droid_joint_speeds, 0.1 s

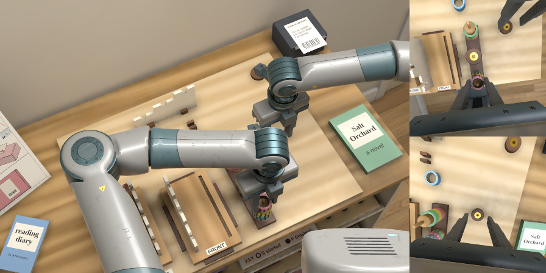R joints 86 42 -94 112 -95 85 -110, 558 -198 62, -1 0 -100, 0 -100 0, 57. L joints 93 6 -95 120 90 -84 114, 397 -71 107, 0 0 -100, 0 -100 0, 39. Torso joints 664. Base. Camera -10 209 1279, 47 -17 -87, -42 -90 -5

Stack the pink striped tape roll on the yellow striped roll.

[0.00, 0.00, 0.00, 0.00, 0.00, 0.00, 0.00, 0.56, -0.02, 0.00, -0.02, -0.01, -0.02, 0.01, -0.01, 0.73, 0.000, 0.000, 0.000, 0.00]
